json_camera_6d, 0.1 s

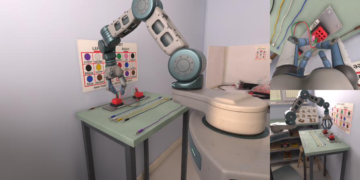R -98 9 845, 18 91 38, -74 -13 66, 44, tips 0 -32 158, 17 0 149, 0 32 157, -32 0 157. Base. Camera 1120, -4 -98 -22
{"arm": {"position": [-0.098, 0.009, 0.845], "rotation": [-0.645, 0.399, -0.652, -0.743, -0.126, 0.657], "gripper": 0.044, "thumb": [0.000, -0.032, 0.158], "index": [0.017, 0.000, 0.149], "middle": [0.000, 0.032, 0.157], "ring": [-0.032, 0.000, 0.157]}, "base": [0.000, 0.000, 0.000]}

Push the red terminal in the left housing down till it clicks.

{"arm": {"position": [-0.094, 0.022, 0.853], "rotation": [-0.643, 0.413, -0.645, -0.740, -0.117, 0.662], "gripper": 0.044, "thumb": [0.000, -0.032, 0.157], "index": [0.055, 0.000, 0.163], "middle": [0.000, 0.032, 0.157], "ring": [-0.032, 0.000, 0.157]}, "base": [0.000, 0.000, -0.001]}
